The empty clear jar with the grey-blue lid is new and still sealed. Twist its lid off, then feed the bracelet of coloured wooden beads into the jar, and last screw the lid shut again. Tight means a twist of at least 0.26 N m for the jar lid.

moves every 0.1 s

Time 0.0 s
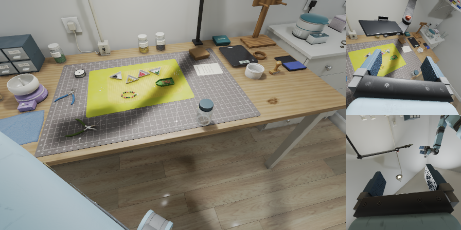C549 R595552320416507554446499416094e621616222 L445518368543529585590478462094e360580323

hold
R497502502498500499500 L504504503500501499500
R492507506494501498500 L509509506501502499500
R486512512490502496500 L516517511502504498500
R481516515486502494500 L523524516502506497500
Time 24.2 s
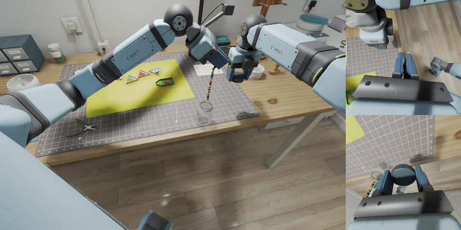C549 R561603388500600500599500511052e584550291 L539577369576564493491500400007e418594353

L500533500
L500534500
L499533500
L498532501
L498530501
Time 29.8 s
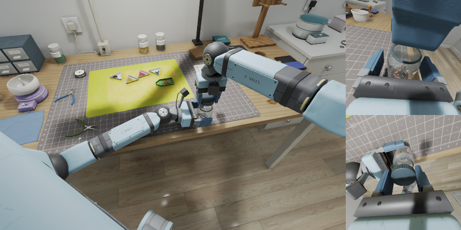C549 R532615370500600500599500512052e589558288 L535632370598509517517500402086e406630307

R500507500 L501500500500500500460
R500508500 L501500500500500500460
R501506500 L500500500500500500460
R500503500 L499500500500500500490
L500500500500500500490
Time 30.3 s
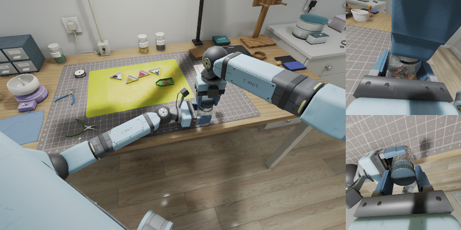C549 R532618370500600500599500512052e588560288 L535632370598509517517500402063e406630307

L500500500500500500490
hold
hold
hold
hold
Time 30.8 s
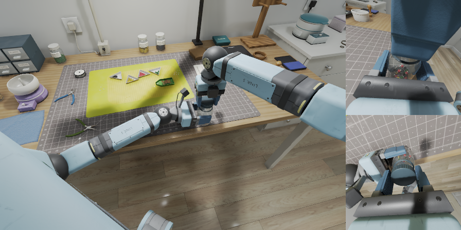C549 R532618370500600500599500512052e588560288 L535632370598509517517500402063e406630307

hold
hold
hold
hold
R501501500
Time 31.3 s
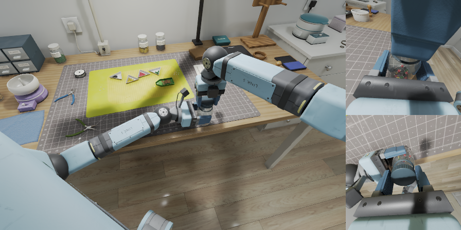C549 R532618370500600500599500512052e588560288 L535632370598509517517500402063e406630307

R501502500
R501503500
R501505500
R500506500
R500506500
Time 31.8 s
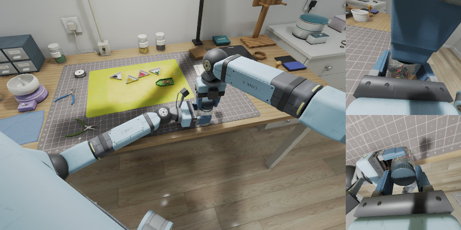C549 R532621370500600500599500512052e588561288 L535632370598509517517500402063e406630307

R500504500
hold
hold
R500501500500510500500
R500501500500521500500
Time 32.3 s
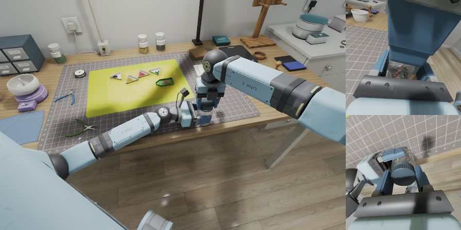C549 R532621370500600500600500501052e588561288 L535632370598509517517500401063e406630307

R501501500500531499500
R501501500500539499500
R501501500500545500500
R501501500500550500500
R500501500500553500500
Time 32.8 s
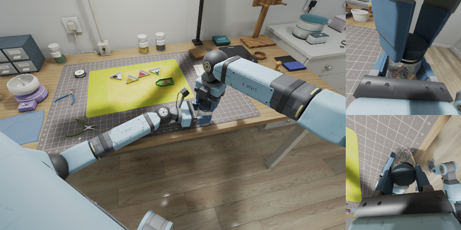C549 R532621370500600500569500428052e588563287 L535632370598509517517500401063e406630307

R500501500500553500500e499508499
R500501500500552500500
R500501500500553500500
R500501500500553500500
R500501500500552500500
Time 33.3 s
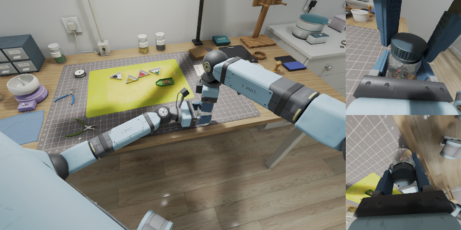C549 R532622369500600500476500403052e588566287 L535632370598509517517500401063e406630307

R500501500500553500500
R500502500500553500500
R500502500500553500500e498510498
R500502500500553500500
R500502500500553500500
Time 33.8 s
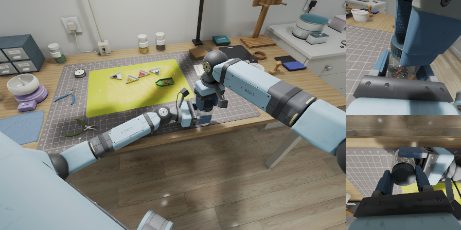C549 R532622369500600500405500469052e587569286 L535632370598509517517500402063e406630307

R500502500500552500500
R500502500500553500500
R500502501500553500500
R500502501500553500500
R500502501500552500500e496511497
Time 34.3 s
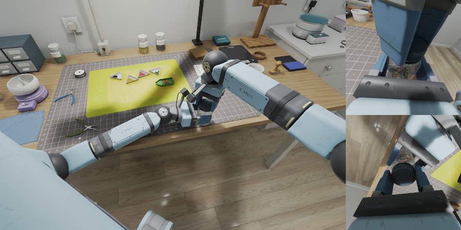C549 R532622369500600500423500564052e586573285 L535632370598509517517500401063e406630307

R500502500501548499500
R501502500501542499500
R501502501500535500500
R501501501500530500500
R500501501500524499500
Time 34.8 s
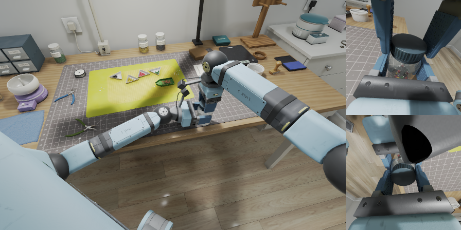C549 R532622369500600500481500598052e585576284 L536632370598509516516500401063e406630307

R500502500501518499500
R501501500501511500500
R501501501
hold
hold
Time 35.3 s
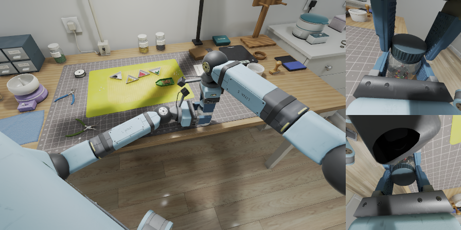C549 R532622369500600500492500600052e584577284 L536632370598509515515500401063e407630308

R500501501501502499527 L499500500500497500531
hold
hold
R500501500500502500500
hold
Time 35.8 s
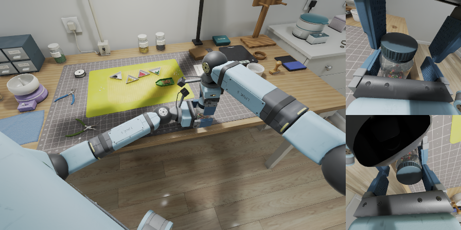C549 R532622369500600500494500600079e584577284 L535632370598509517517500401094e406630307

R500500500
R500499500 L499500500
R500491500 L493499499
R500481500500500500503 L485497498
R500470497 L476493496
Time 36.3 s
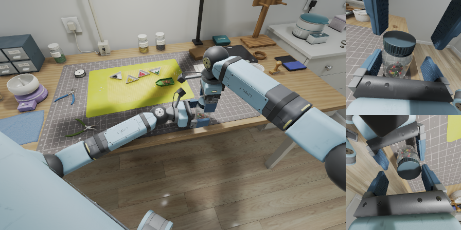C549 R532616369500600500494500600079e585575284 L531631369598509517518500402094e403629306

R501462493500500500510 L469490495500500501500
R502457487 L467485494499500504500
R503457483500500500504 L467481494499500507500
R502466483 L469476494498500510500
R502476488e514484499 L471473495498500512500e460455525
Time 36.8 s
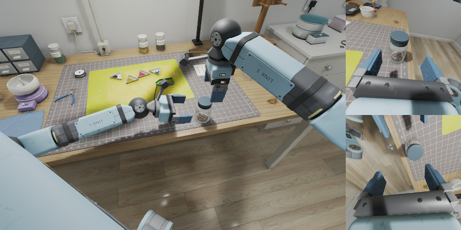C549 R533596362500600501494499600093e593569284 L513621366596522518518500402094e381614312

R501488494e509487501 L477476497498500510500e473467514
R501496498 L484484497498500507500
L492492499499500504500
hold
hold
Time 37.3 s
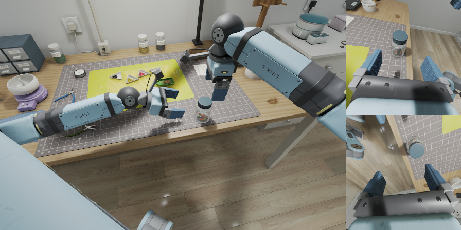C549 R534594361500600500494500600093e596565284 L507615365594531517518500402094e372604316

hold
hold
L500500500
hold
hold
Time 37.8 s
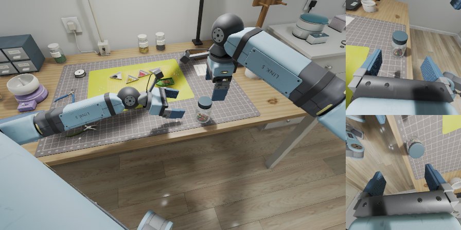C549 R534594361500600500494500600093e596565284 L507615365594531517518500402094e372604316

hold
